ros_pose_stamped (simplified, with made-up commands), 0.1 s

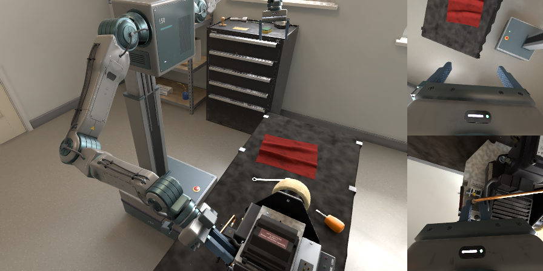R 673 -568 196, 86 0 -52, -18 93 -31, 17. L 429 404 423, 19 -23 -96, -95 -29 -12, 110. Camera 775 -855 776, -41 69 -60, 86 51 0
right_pose: {position: {x: 0.6733, y: -0.5682, z: 0.1957}, orientation: {x: -0.159, y: 0.856, z: -0.092, w: 0.483}}
right_gripper: {position: 0.0171}
left_pose: {position: {x: 0.4289, y: 0.4042, z: 0.4231}, orientation: {x: 0.789, y: -0.597, z: 0.144, w: 0.034}}
left_gripper: {position: 0.1100}

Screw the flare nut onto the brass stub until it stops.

right_pose: {position: {x: 0.6739, y: -0.5690, z: 0.1962}, orientation: {x: -0.173, y: 0.854, z: -0.124, w: 0.474}}
right_gripper: {position: 0.0001}
left_pose: {position: {x: 0.4290, y: 0.4042, z: 0.4230}, orientation: {x: 0.789, y: -0.597, z: 0.145, w: 0.034}}
